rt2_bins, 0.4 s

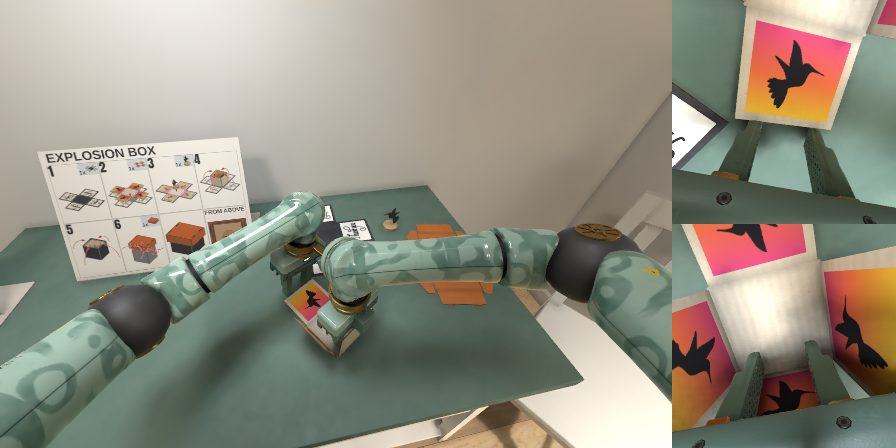R 425 -25 814, 0 0 -100, 71 -71 0, 40. L 539 89 817, -4 16 -99, -69 71 14, 41. Base. Camera 171 -1 1326, 75 -1 -66, -1 -100 0

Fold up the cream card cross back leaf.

0 128 128 128 128 128 128 163 129 129 135 84 150 119 161 128 128 128
